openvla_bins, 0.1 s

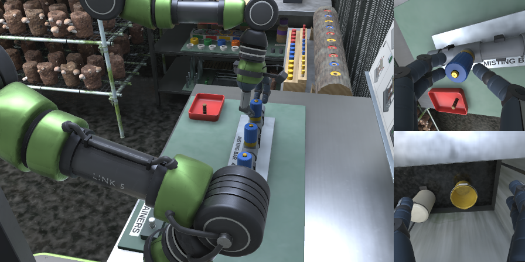R -21 261 548, 4 81 58, 98 9 -19, 126, tips 0 -75 146, 12 74 147, -12 74 147. L 150 -67 948, 21 61 76, -52 73 -44, 36, tips 0 27 146, 12 -26 147, -12 -26 146. Base. Camera 617, -4 -81 -58

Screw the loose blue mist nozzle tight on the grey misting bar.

128 128 128 128 128 128 255 128 128 128 128 128 128 128 128 128 128 128 128 126 91 101 72 128 128 128 128 128 128 128 128 128 128 128 128
